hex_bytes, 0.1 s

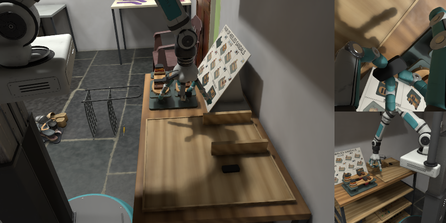R 50 527 887, -1 99 12, 21 -11 97, 27, tips 0 -21 132, 93 -31 143, 13 17 132, -13 18 132, -102 -33 139. Base. Camera 1442, -2 56 83, 100 4 0

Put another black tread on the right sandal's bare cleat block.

82494F8347E0812760ECE800800800800800800800800800800800800800800800800800800
